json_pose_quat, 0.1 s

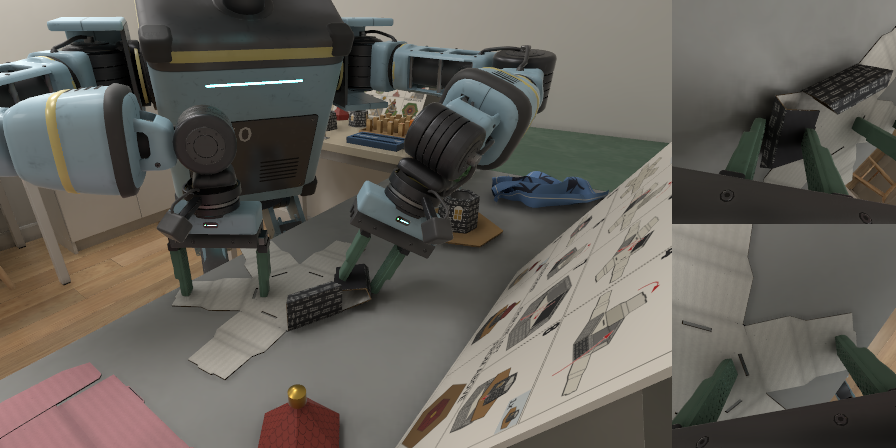R 424 -120 15, -1 -2 -100, -39 -92 2, 98. L 500 55 31, -17 -41 -89, -36 -82 45, 37. Base. Camera 919 -150 337, -84 33 -44, 38 93 -1
{"right": {"position": [0.424, -0.120, 0.015], "rotation": [0.010, 0.980, -0.198, -0.002], "gripper": 0.098}, "left": {"position": [0.500, 0.055, 0.031], "rotation": [0.226, 0.953, -0.197, -0.043], "gripper": 0.037}, "base": [0.000, 0.000, 0.000]}

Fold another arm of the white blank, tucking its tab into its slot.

{"right": {"position": [0.423, -0.120, 0.007], "rotation": [0.023, 0.979, -0.200, -0.006], "gripper": 0.100}, "left": {"position": [0.495, 0.043, 0.036], "rotation": [0.206, 0.957, -0.199, -0.038], "gripper": 0.032}}
